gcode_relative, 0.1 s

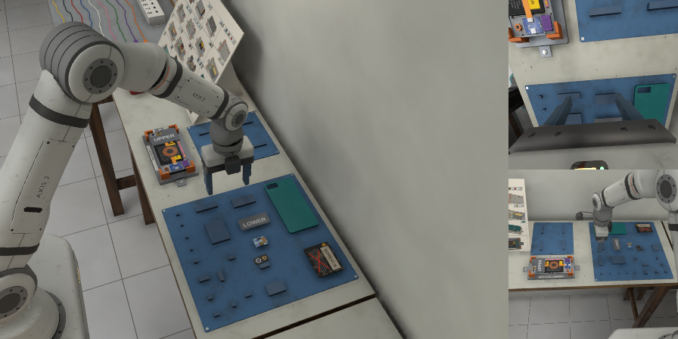R 542 216 55, -1 0 -100, 100 3 -1, 81. Camera 291 -598 965, 26 66 -71, 94 -35 2

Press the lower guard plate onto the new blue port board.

G91 G1 X7.8 Y-20.1 Z-1.0
